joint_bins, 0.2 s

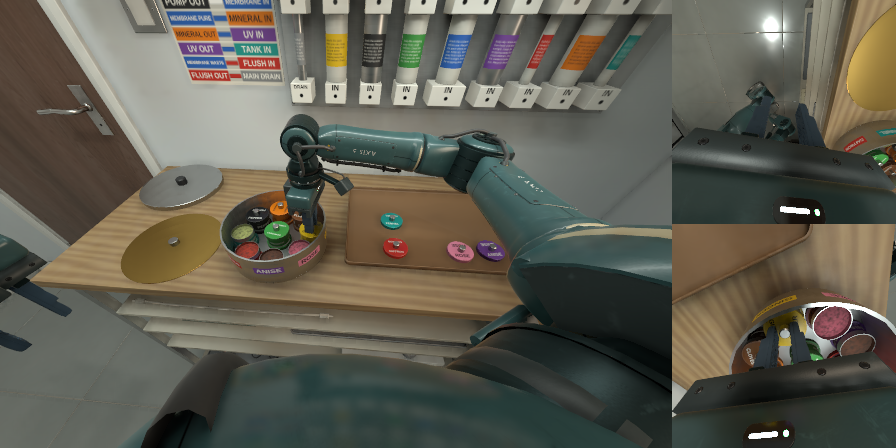R joints 81 37 -79 99 -96 96 9, 470 -150 879, 0 0 -100, -78 62 0, 18. L joints 130 60 -125 120 -73 82 -82, 382 265 949, 0 0 -100, 71 -70 0, 36. Torso joints 317. Base. Head -26 44. Camera 102 -36 1249, 64 -32 -70, -44 -90 0

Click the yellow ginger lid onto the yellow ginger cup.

139 130 135 131 139 140 129 41 128 128 128 129 128 128 128 83 128 128 128 128 128 128
